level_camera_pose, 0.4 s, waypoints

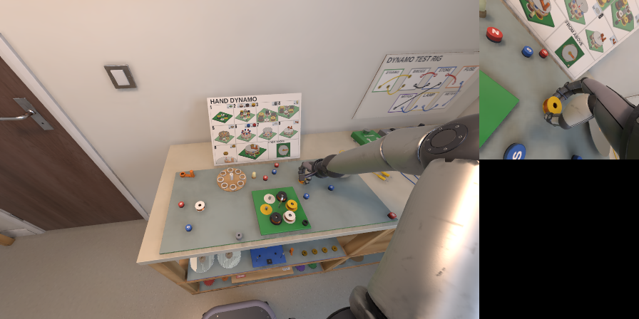R 264 516 425, 0 100 0, -3 0 100, 29, tips 13 19 104, 20 60 105, 5 60 105, -8 36 47. Base. Camera 544, 0 69 72, 100 0 0
R566629356500600500497500600029t500500500i500500500m500500500r500500500 B500500500

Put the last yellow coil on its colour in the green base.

R551620351500600500509500600014t501508499i499496499m500496499r500499501
